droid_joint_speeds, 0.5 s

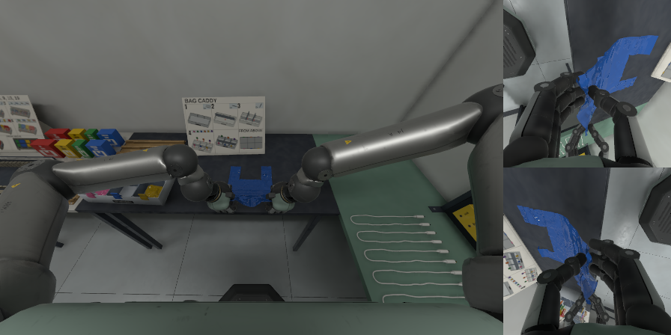R joints 104 33 -120 131 -52 -27 -7, 451 -77 872, 35 23 -91, -93 -7 -37, 0, tips 0 -10 145, 23 11 147, 0 8 146, -23 10 147. L joints 72 40 -81 130 -80 -33 -16, 453 80 874, 35 -24 -91, 92 -9 38, 0, tips 0 9 144, 23 -11 147, 0 -8 146, -23 -10 147. Torso joints 707. Base. Head 0 49. Camera 133 0 1430, 66 0 -75, 0 -100 0

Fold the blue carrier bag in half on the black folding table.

[0.10, -0.05, 0.07, -0.05, -0.13, 0.26, 0.16, 1.00, 0.000, 0.000, 0.000, 0.000, 0.000, 0.000, 0.000, 0.000, 0.000, 0.000, 0.000, 0.000, 0.22, -0.11, -0.07, -0.06, -0.12, 0.25, 0.24, 1.00, 0.000, 0.000, 0.000, 0.000, 0.000, 0.000, 0.000, 0.000, 0.000, 0.000, 0.000, 0.000, 0.000, 0.000, 0.000, 0.000, 0.00, 0.00]
